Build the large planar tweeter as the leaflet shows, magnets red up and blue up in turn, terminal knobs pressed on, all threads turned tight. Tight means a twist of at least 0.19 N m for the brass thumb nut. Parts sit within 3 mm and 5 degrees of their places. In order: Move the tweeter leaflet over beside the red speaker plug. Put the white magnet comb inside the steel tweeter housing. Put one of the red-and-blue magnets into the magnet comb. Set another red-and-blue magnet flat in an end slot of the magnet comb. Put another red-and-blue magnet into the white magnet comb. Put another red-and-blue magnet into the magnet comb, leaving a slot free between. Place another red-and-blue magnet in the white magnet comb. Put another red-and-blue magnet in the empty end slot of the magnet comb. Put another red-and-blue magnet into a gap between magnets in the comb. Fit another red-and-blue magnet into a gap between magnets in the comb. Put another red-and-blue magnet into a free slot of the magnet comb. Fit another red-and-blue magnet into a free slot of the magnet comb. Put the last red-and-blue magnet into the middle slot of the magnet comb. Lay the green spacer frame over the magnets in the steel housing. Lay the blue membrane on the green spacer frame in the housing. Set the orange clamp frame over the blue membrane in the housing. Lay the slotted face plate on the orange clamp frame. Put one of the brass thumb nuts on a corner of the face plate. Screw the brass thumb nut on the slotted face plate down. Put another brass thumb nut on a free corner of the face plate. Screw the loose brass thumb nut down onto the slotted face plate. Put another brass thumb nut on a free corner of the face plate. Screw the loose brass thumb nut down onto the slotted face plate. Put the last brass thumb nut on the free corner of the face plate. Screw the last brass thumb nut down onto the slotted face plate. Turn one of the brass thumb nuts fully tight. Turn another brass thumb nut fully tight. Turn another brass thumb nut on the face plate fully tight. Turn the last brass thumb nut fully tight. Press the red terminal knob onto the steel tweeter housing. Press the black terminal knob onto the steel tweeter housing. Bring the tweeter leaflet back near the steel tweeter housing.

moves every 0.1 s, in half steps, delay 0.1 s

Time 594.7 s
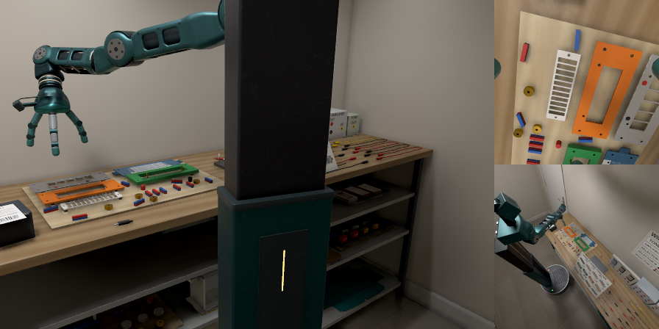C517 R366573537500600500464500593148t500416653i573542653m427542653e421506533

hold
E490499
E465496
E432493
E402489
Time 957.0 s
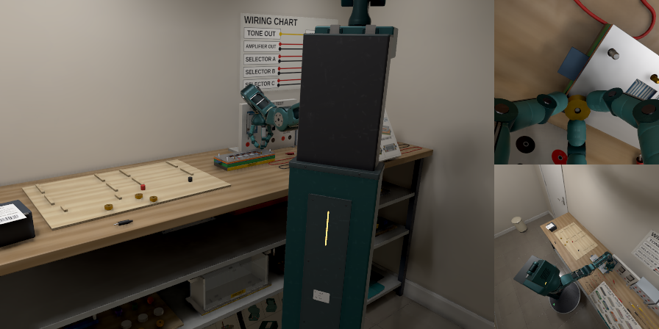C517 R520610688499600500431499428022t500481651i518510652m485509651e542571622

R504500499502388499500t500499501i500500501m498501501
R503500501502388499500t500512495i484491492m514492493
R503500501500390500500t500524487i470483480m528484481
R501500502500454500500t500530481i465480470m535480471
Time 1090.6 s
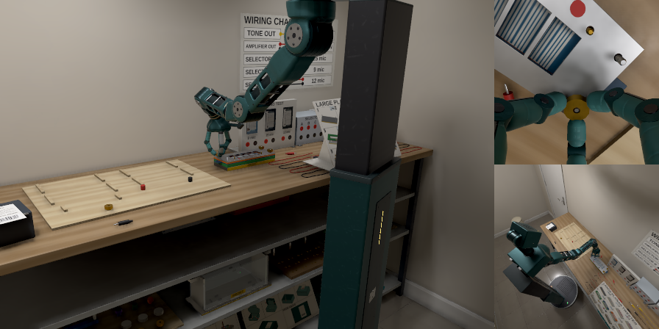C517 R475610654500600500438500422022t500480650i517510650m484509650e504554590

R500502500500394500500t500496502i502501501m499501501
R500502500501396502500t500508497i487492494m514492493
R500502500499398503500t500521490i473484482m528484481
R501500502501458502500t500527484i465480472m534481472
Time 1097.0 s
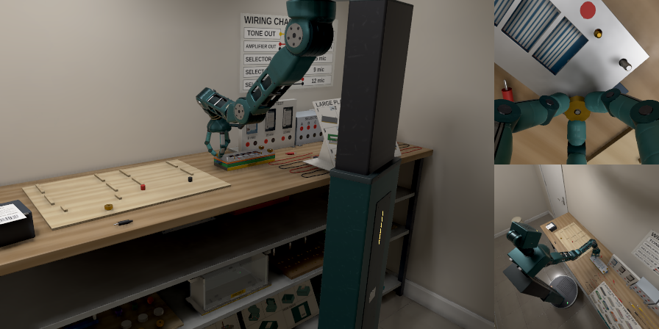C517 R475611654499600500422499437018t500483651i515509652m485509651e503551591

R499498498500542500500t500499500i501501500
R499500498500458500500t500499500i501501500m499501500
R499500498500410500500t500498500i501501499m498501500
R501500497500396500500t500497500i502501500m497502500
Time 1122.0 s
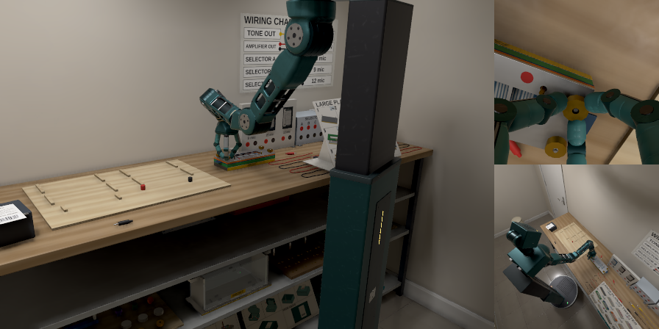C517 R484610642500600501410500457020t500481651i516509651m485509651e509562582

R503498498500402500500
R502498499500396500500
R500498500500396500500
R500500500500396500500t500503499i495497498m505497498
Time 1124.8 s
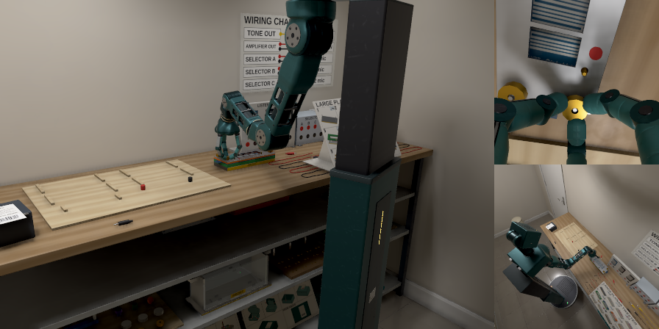C517 R484610642501600501533500405016t500482650i514508650m487508650e523573571

hold
hold
R500500500500500500500
hold
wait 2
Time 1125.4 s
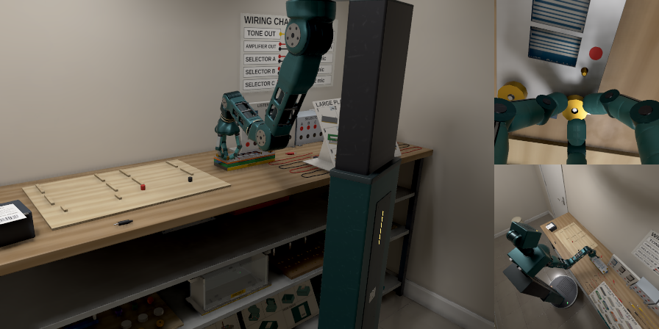C517 R484610641501600501533500406016t500481650i514508650m487508650e523573571

Rt500524485i471482477m528483477
Rt500512495i486491492m514491492
Rt500499500i499500500m500500501
Ri501500500m499500500
Rt500499499i501501499m499501499
Rt500499499i501501499m499501499
Rt500497500i503501500m498501500
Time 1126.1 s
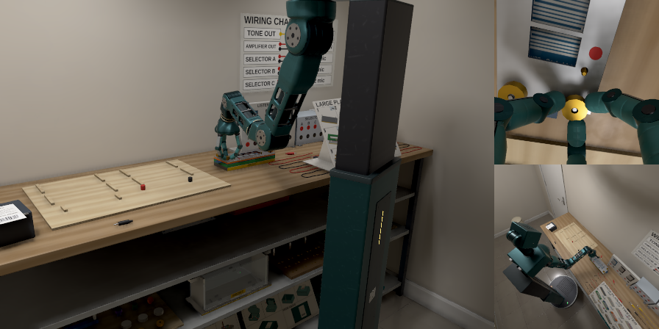C517 R484610642501600501533500406022t500479650i516509650m484509650e523573571

Rt500493501i507504501m492504501
Rt500494502i508504502m492505502
hold
Rt500498502i502501502m498501502
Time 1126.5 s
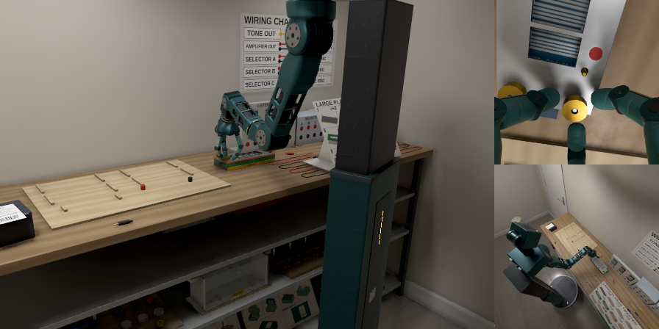C517 R484610642501600501533500406036t500472651i522513651m478513651e523573571

Rt500503501i497499501m503499501
R499498503498500501500t500504500
Rt500502499i497498499m503498499
Rt500510496i488493494m512493494
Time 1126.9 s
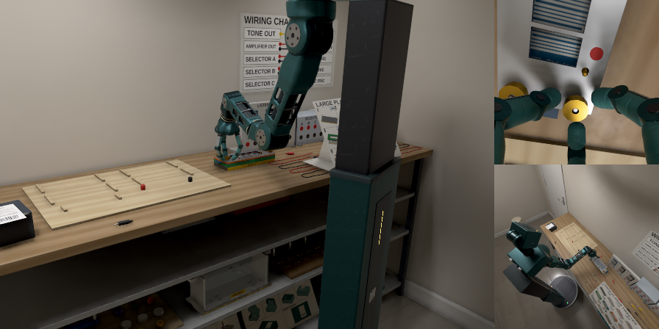C517 R484610642500600500533500406032t500475652i521512652m479512652e523573572

Rt500503500i497498500m503498500
Rt500502501i499499501m501499501
R500500500501502502500t500498501i500500501m500500501
Rt500514494i482489490m518489490
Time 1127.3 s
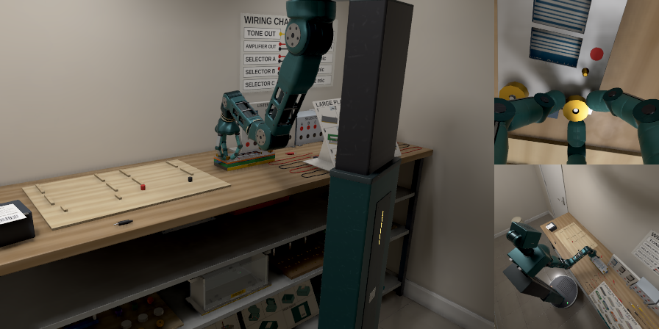C517 R484610642500600500532500405024t500479652i517510652m483510652e523573572

R500500500500500500500t500526486i468482477m531482477
Rt500529482i465480470m535480470
Ri466481471m534481471
R499498503500502500500i467481472m533481472
R499498503500532500500
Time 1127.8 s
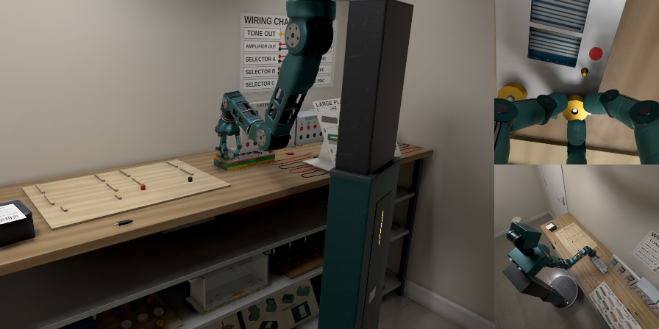C517 R484610642500600500532500405016t500482650i514508650m487508650e523573572

R498498501500572500500
R498498501500596500500
R499498503500604500500
R501498502500604500500
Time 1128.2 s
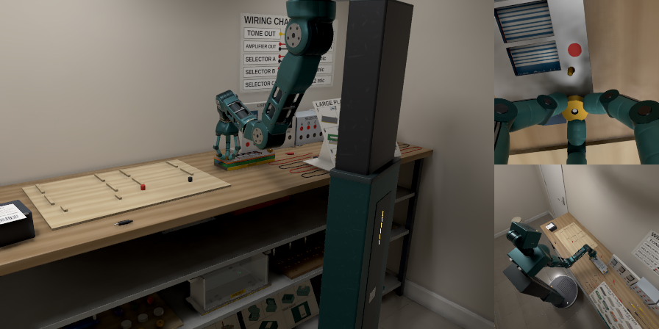C517 R484610642499600500478500402016t500482650i513508650m486508650e517570574

R501498502499606498500t500526485i470482476m530482476
R501498502499606498500t500512494i485491491m515491491
R501498502499602498500t500499500i500500501m501500500
R503498501499542498500i501500500m499500500
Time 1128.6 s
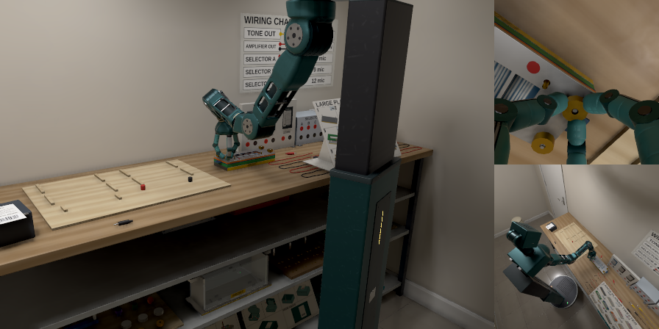C517 R484610642499600500415500447017t500481651i514508651m486508651e509562583

R503498501499458498500t500499500m499500500
R502500499500408500500i499500499m500500499
R502500499500394500500
R502500499500394500500
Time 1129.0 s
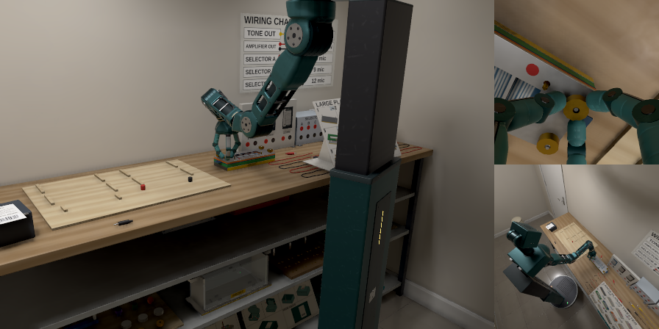C517 R484610642500600500436500423022t500479651i517510652m484509651e514567577

R502502499500396500500t500498501i499500500m499501501
R502502499500394500500t500511496i484491492m515491493
R500500500501398502500t500522488i471483479m529484480
R499500503502458503500t500529482i465480470m534480471
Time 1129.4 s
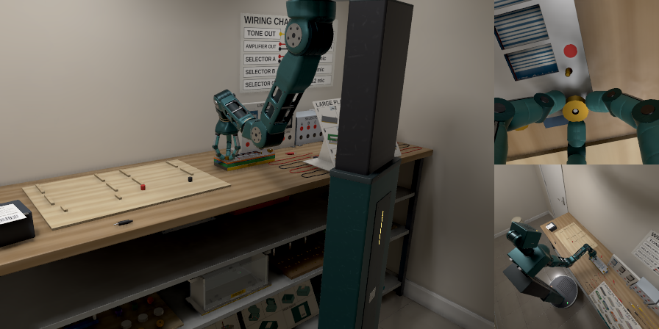C517 R484610642501600499500499400020t500480651i515509651m485509651e520572573

R499500503501542502500m533481472
R498498501500590500500t500527483i467481472
R499498503500604500500
R499498503500606500500
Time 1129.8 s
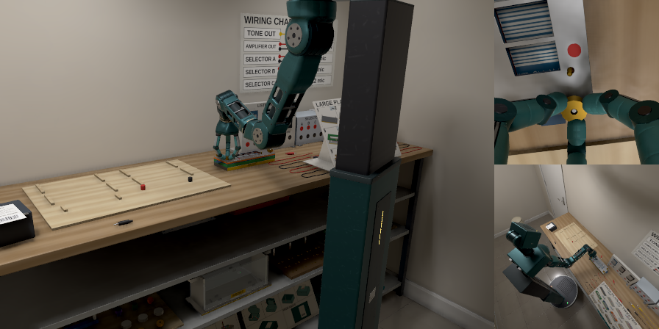C517 R484610641500600500479500402016t500481650i513508650m487508650e517570574

R499498503500608500500t500525485i470483476m529483476
R502498503502608499500t500512494i485491491m515492491
R502498503501604497500t500499500i500500501m501500500
R502498503499544498500i501500500m499500500
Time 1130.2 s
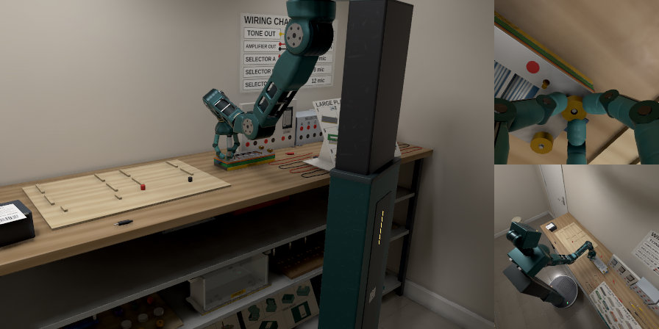C517 R484610642499600500416500446017t500481650i514508650m486508650e509562582

R503498501500460500500
R503500501500410500500
R502500499502398499500
R502500499502396499500
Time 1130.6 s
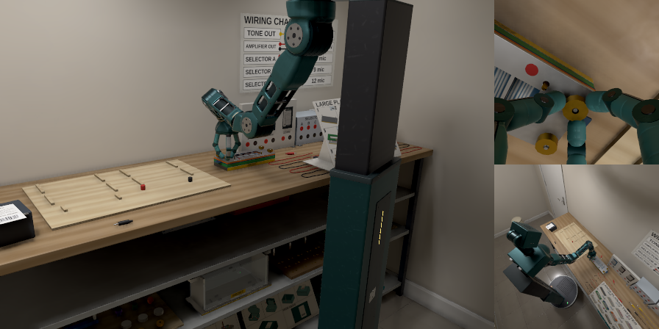C517 R484610642499600500429499429022t500479651i516509651m484509651e512566579

R502500499500396500500t500497502i502501501m497502502
R503500501500396500500t500504499i493496497m507496497
R503500501500400500500t500517492i478487486m522487486
R501500502501458502500t500528483i466480472m533481473
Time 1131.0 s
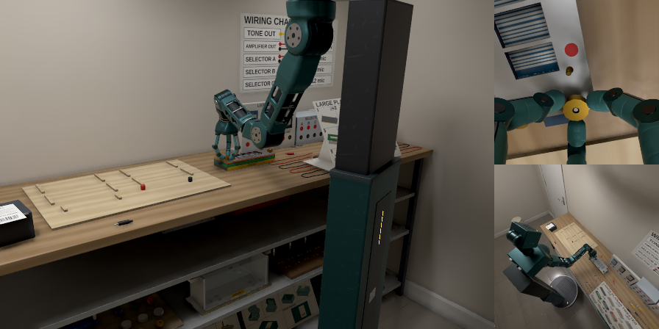C517 R484610642500600500510500400020t500480651i516509651m485509651e522572572

R500500500501542502500t500528483i466480471m534480471
R500500500500592500500t500526484i467481473m533481472
R499498498500604500500t500524485i469482475m532482474
R497498499500606500500t500525484i467481473m534480471
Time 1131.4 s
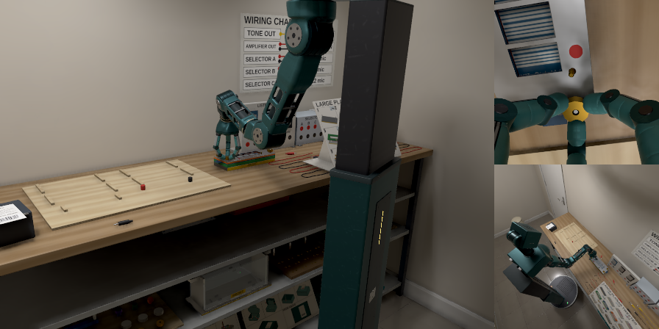C517 R484610642500600500479500402017t500482650i514508650m485508650e517570574

R498498501500606500500t500523486i470483476m532482475
R498498501499606498500t500511495i485491491m516491491
R498498501499604498500t500499500i499500500m500500501
R500498500501544497500t500499500i501500500m499500500
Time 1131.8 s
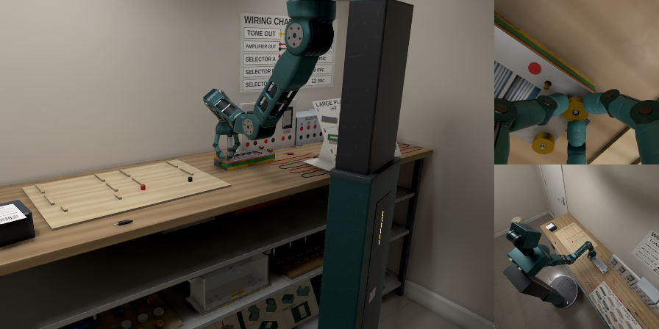C517 R484610642499600500416499446018t500482650i514508650m485509651e509562582

R500500500499460498500
R500500500499410498500
R502500499500398500500
R503500498500396500500i498499499
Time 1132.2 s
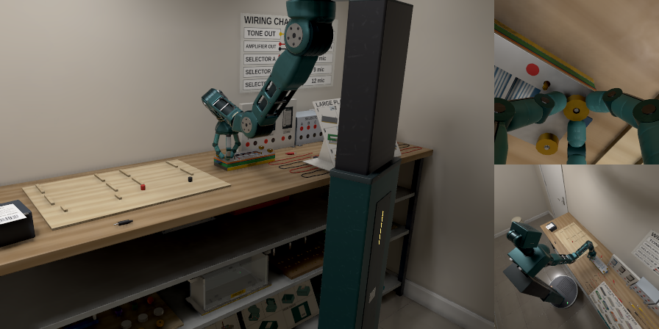C517 R484610642500600500437500423022t500480650i516510651m484509651e514567577

R502500499500396500500t500496502i502501501m498501502
R500500500500396500500t500505499i492495497m508495497
R500502500501398502500t500518491i477487486m523487485
R501500502501460502500t500529483i466480472m534480471
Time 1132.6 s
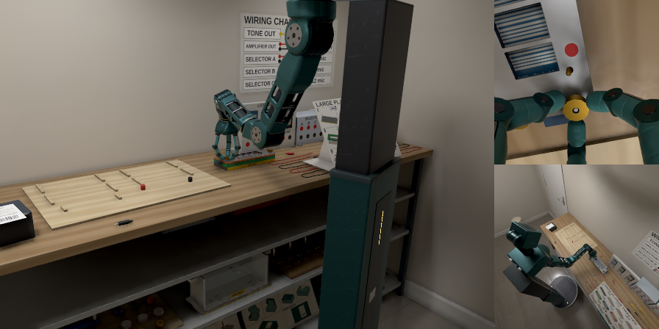C517 R484610642500600499510499400020t500481651i515509651m485509651e522572572

R501498502501542502500t500527483i466480471m533481472
R499498503500590500500i467481472
R499498503500604500500i468481473m532482474
R501498502502608499500
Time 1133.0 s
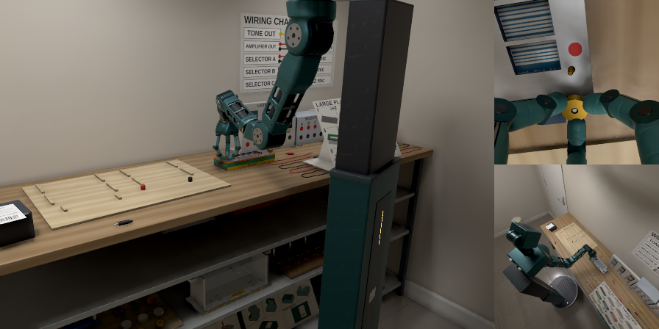C517 R484610642499600500479499402016t500481650i514508650m487508650e517570574

R501498502499608498500t500525485i470483476m529483477
R502498503499606498500t500512494i485491491m514492491
R503498501499602498500t500499500i500500501m501500500
R503498501499542498500i501500500m499500500
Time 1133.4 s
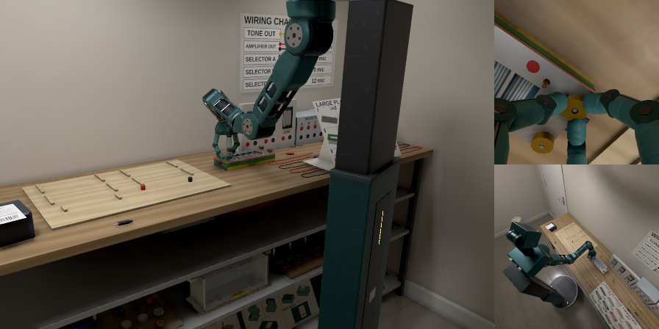C517 R484610642499600500416500446017t500481650i514508650m486508650e509562582

R503500501499460498500
R503500498500410500500
R503500498500396500500
R503500501502394499500
